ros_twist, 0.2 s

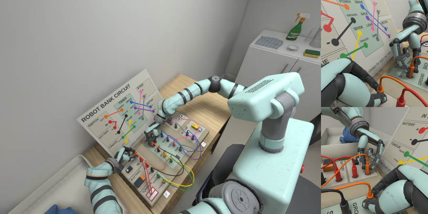R 510 219 896, -51 46 -73, 67 74 0, 0, tips 14 31 104, 13 49 104, 6 37 52. L 536 313 898, -37 -57 -73, -83 55 -1, 1, tips 13 -29 104, 14 -47 105, 6 -38 53. Base. Camera 221 390 1568, 48 -43 -77, -74 -67 -9

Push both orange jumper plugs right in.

right_twist: {linear: {x: 0.000, y: 0.001, z: -0.002}, angular: {x: -0.03, y: -0.01, z: -0.74}}
right_gripper: {position: 0.000}
right_thumb: {thumb_x: 0.000, thumb_y: 0.000, thumb_z: 0.000}
right_index: {index_x: 0.000, index_y: 0.000, index_z: 0.000}
right_middle: {middle_x: 0.000, middle_y: 0.000, middle_z: 0.000}
left_twist: {linear: {x: 0.000, y: 0.000, z: 0.000}, angular: {x: 0.00, y: 0.00, z: 0.00}}
left_gripper: {position: 0.000}
left_thumb: {thumb_x: 0.000, thumb_y: 0.000, thumb_z: 0.000}
left_index: {index_x: 0.000, index_y: 0.000, index_z: 0.000}
left_middle: {middle_x: 0.000, middle_y: 0.000, middle_z: 0.000}
cmd_vel: {linear: {x: 0.000, y: 0.000}, angular: {z: 0.00}}
